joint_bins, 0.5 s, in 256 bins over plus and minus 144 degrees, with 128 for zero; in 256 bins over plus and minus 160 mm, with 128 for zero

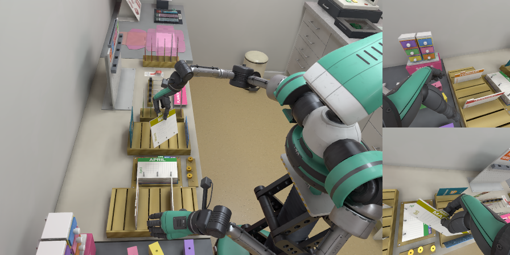R joints 58 62 -39 101 61 -93 71, 526 -333 208, -7 33 -94, 74 -61 -28, 0, tips 15 40 124, 23 53 126, 6 53 126, -10 43 56, -22 42 50. L joints 31 24 -14 107 44 -77 37, 547 114 171, 1 -56 -83, -100 0 -1, 96, tips 15 12 123, 21 -106 124, 4 -106 125, -13 -107 122, -28 -104 102. Torso joints 301. Base. Camera 640 632 1001, -18 -73 -65, -98 16 9

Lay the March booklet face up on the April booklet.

133 115 127 119 127 119 145 0 128 128 128 128 128 128 128 128 128 128 128 128 128 128 128 128 128 128 128 128 128 128 255 128 128 128 128 128 128 128 128 128 128 128 128 128 128 128 128 128 128 128
